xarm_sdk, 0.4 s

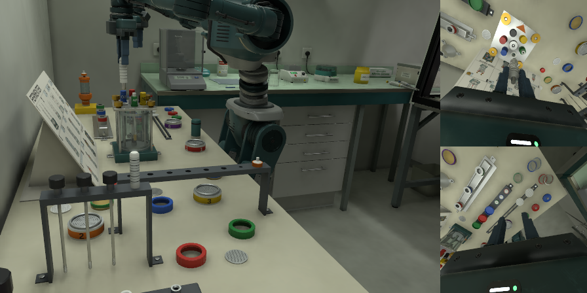R 359 -418 329, 0 0 -100, -53 -85 0, 34. L 469 113 318, 1 1 -100, -27 96 1, 20. Base. Camera 569 1323 449, -32 -89 -32, -95 32 5
right.set_servo_cartesian([359.2, -418.1, 329.1, -180.0, 0.3, -32.2])
right.set_gripper_position(264)
left.set_servo_cartesian([468.7, 112.9, 318.4, 179.6, 0.6, -164.4])
left.set_gripper_position(158)
base.move(0.0, 0.0, 0.0)

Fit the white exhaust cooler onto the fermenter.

right.set_servo_cartesian([359.0, -417.7, 329.4, -179.9, 0.3, -32.2])
left.set_servo_cartesian([468.9, 112.3, 289.7, 179.8, 0.6, -164.5])
left.set_gripper_position(0)
base.move(0.1, 0.0, 0.0)
